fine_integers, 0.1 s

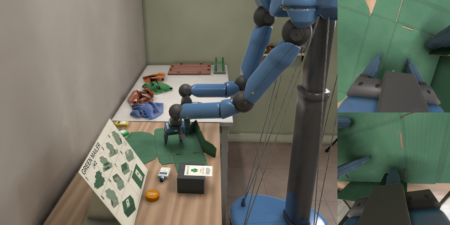R 489 -131 22, -1 24 -97, 7 -97 -24, 0. L 573 -45 20, 9 -43 -90, -98 -20 0, 70. Base. Camera 617 1571 871, -2 -92 -39, -100 4 -4
48930,-13092,2202,-29008,-1058,-46,0,57268,-4513,1963,21704,-17807,5064,6998,0,0,0

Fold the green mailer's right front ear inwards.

49779,-15235,2123,-28497,-1171,-704,0,57286,-4536,1162,21755,-17825,5042,7000,0,-4,-2
